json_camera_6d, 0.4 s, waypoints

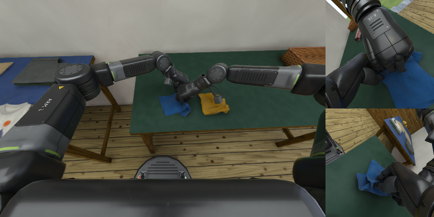R 108 -35 585, -1 39 92, -99 11 -6, 0, tips 14 37 126, 22 51 126, 3 51 126, -13 48 122, -28 49 109. L 95 -99 626, 1 53 85, -99 12 -7, 0, tips 16 -36 125, 21 -51 126, 3 -49 126, -13 -47 122, -27 -49 109. Base. Head 0 54. Camera 1333, 0 -52 -85
{"right": {"position": [0.108, -0.035, 0.585], "rotation": [0.125, 0.912, -0.390, -0.992, 0.109, -0.061], "gripper": 0.000, "thumb": [0.014, 0.037, 0.126], "index": [0.022, 0.051, 0.126], "middle": [0.003, 0.051, 0.126], "ring": [-0.013, 0.048, 0.122], "little": [-0.028, 0.049, 0.109]}, "left": {"position": [0.095, -0.099, 0.626], "rotation": [0.135, 0.842, -0.522, -0.991, 0.118, -0.066], "gripper": 0.000, "thumb": [0.016, -0.036, 0.125], "index": [0.021, -0.051, 0.126], "middle": [0.003, -0.049, 0.126], "ring": [-0.013, -0.047, 0.122], "little": [-0.027, -0.049, 0.109]}, "base": [0.000, 0.000, 0.000], "head": [-0.001, 0.949]}

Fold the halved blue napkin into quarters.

{"right": {"position": [0.104, -0.064, 0.538], "rotation": [0.123, 0.912, -0.391, -0.992, 0.108, -0.060], "gripper": 0.000, "thumb": [0.019, 0.077, 0.106], "index": [0.019, 0.030, 0.116], "middle": [0.005, 0.042, 0.120], "ring": [-0.012, 0.047, 0.122], "little": [-0.028, 0.050, 0.109]}, "left": {"position": [0.093, -0.129, 0.577], "rotation": [0.135, 0.841, -0.524, -0.991, 0.118, -0.066], "gripper": 0.000, "thumb": [0.019, -0.073, 0.107], "index": [0.019, -0.029, 0.116], "middle": [0.005, -0.040, 0.120], "ring": [-0.013, -0.047, 0.122], "little": [-0.027, -0.049, 0.109]}, "base": [0.000, 0.000, 0.000], "head": [-0.001, 0.948]}
